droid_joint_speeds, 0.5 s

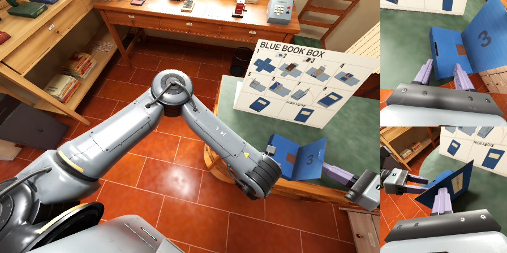R joints 106 84 -112 108 -35 35 -112, 498 -311 964, 33 77 -54, 90 -43 -7, 0. L joints 90 -5 -102 102 -64 -53 -2, 460 -183 885, 70 -37 -61, -29 -93 23, 52. Torso joints 310. Base. Camera 212 31 1421, 36 22 -91, 52 -85 0

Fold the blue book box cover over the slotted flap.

[0.04, -0.06, 0.08, -0.10, -0.11, 0.08, 0.33, 0.36, 0.00, 0.00, 0.00, 0.00, 0.00, 0.00, 0.00, 0.45, 0.000, 0.000, 0.000, 0.000]
